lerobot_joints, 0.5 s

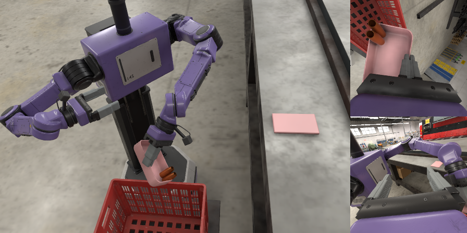R joints 147 111 53 126 137 87 -89, 338 -240 282, 1 100 -7, 100 -1 1, 94. L joints 106 -5 73 63 121 48 51, 532 -241 128, 7 -70 -71, 15 -70 70, 2. Torso joints 779. Camera 1114 -459 911, -61 37 -70, 60 79 -11
{"right_j1.pos": 146.7, "right_j2.pos": 111.3, "right_j3.pos": 53.2, "right_j4.pos": 126.1, "right_j5.pos": 137.4, "right_j6.pos": 86.7, "right_j7.pos": -88.7, "right_grip.pos": 100, "left_j1.pos": 106.4, "left_j2.pos": -5.1, "left_j3.pos": 73.5, "left_j4.pos": 63.0, "left_j5.pos": 121.3, "left_j6.pos": 48.2, "left_j7.pos": 51.3, "left_grip.pos": 2, "t1.pos": 778.6}

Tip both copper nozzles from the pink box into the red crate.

{"right_j1.pos": 146.7, "right_j2.pos": 111.3, "right_j3.pos": 53.2, "right_j4.pos": 126.2, "right_j5.pos": 137.4, "right_j6.pos": 86.7, "right_j7.pos": -88.7, "right_grip.pos": 100, "left_j1.pos": 89.8, "left_j2.pos": 2.2, "left_j3.pos": 82.2, "left_j4.pos": 70.5, "left_j5.pos": 126.9, "left_j6.pos": 30.4, "left_j7.pos": 54.0, "left_grip.pos": 0, "t1.pos": 778.6}
